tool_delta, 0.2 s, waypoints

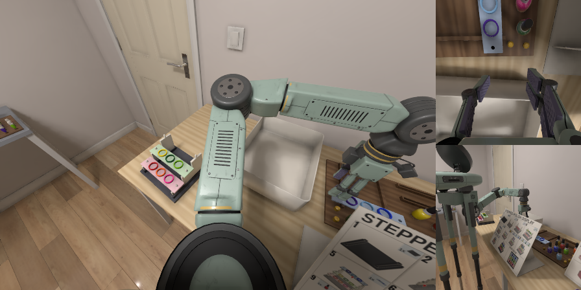R 379 414 223, -1 100 0, -49 -1 -87, 64. Base. Camera 1348, 0 73 69, 100 0 0

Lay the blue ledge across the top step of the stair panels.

R553483504501500498500 B500500500
